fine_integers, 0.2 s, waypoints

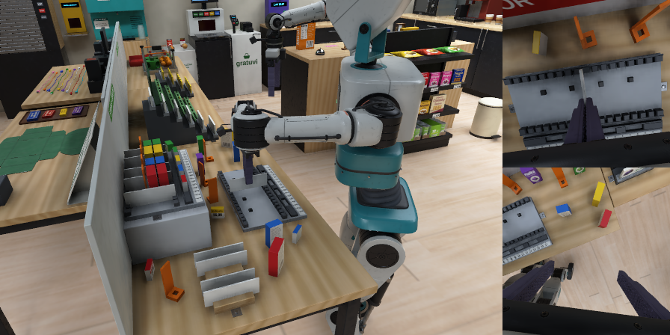R 400 -334 291, 0 0 -100, 0 -100 0, 128. L 429 52 73, 0 0 -100, 50 -87 0, 3. Base. Camera 176 1070 706, 20 -85 -49, -98 -22 -3
40026,-33400,29090,-31413,-4,-1,12800,42927,5195,7294,30318,8132,-22,273,0,0,0

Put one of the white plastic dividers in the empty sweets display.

40023,-33397,29090,-31412,-4,1,12800,42965,5230,6832,30281,8265,-20,46,-20,-5,1
